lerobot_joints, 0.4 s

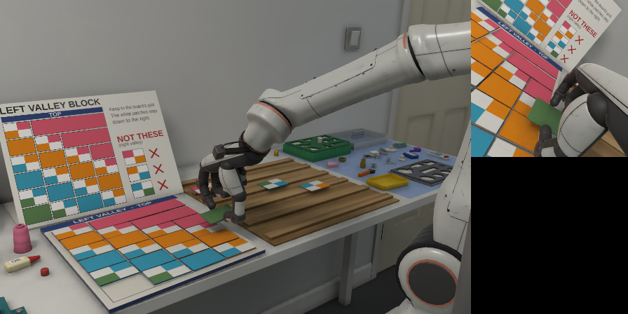R joints -15 -16 133 -34 30 29, 520 97 48, 5 -2 -100, 100 -3 5, 26, tips 24 33 156, 24 98 156, 9 63 92, -14 60 81, -31 59 74. Torso joints 316. Base. Camera -243 666 479, 75 -60 -30, -62 -78 2
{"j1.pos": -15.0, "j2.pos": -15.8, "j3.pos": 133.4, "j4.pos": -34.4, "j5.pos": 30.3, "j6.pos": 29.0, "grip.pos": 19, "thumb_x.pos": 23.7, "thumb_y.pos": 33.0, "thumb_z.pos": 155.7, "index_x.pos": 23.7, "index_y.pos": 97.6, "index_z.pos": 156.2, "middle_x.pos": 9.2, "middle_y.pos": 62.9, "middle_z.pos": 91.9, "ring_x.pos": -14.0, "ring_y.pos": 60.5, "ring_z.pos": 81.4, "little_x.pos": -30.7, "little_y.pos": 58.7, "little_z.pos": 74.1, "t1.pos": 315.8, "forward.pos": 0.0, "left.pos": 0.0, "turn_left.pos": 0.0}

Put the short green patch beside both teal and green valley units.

{"j1.pos": -32.7, "j2.pos": -14.6, "j3.pos": 133.0, "j4.pos": -52.7, "j5.pos": 38.7, "j6.pos": 54.2, "grip.pos": 8, "thumb_x.pos": 23.9, "thumb_y.pos": 35.9, "thumb_z.pos": 154.8, "index_x.pos": 24.6, "index_y.pos": 94.6, "index_z.pos": 155.6, "middle_x.pos": 9.2, "middle_y.pos": 62.5, "middle_z.pos": 92.4, "ring_x.pos": -14.1, "ring_y.pos": 60.8, "ring_z.pos": 81.2, "little_x.pos": -30.2, "little_y.pos": 58.6, "little_z.pos": 74.1, "t1.pos": 315.8, "forward.pos": -0.1, "left.pos": 0.1, "turn_left.pos": 0.0}
